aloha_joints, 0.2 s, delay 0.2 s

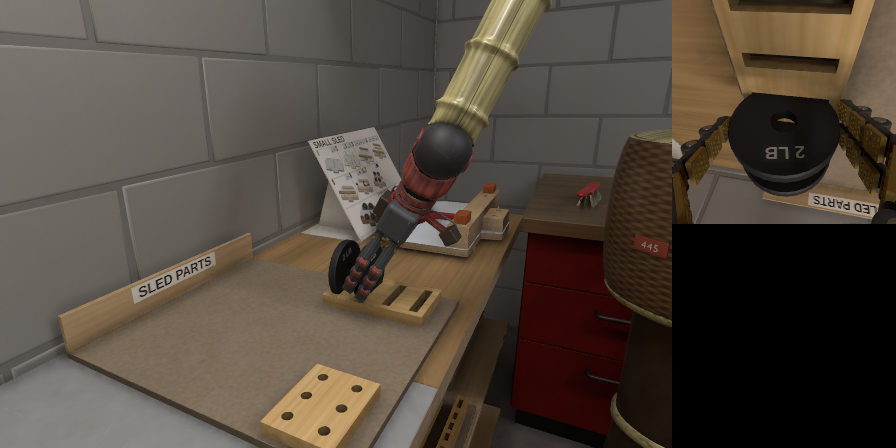R joints 4 35 48 67 -66 31 102, 685 -172 67, 20 -49 -85, 75 64 -19, 109. Torso joints 427. Base. Camera 987 505 390, -32 -90 -29, -94 34 -3
[0.061, 0.612, 0.840, 1.178, -1.157, 0.548, 1.779, 0.83, 0.427, 0.000, 0.000, 0.000]

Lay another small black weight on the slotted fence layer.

[0.069, 0.557, 0.823, 1.232, -1.120, 0.542, 1.725, 0.75, 0.427, 0.000, 0.000, 0.000]
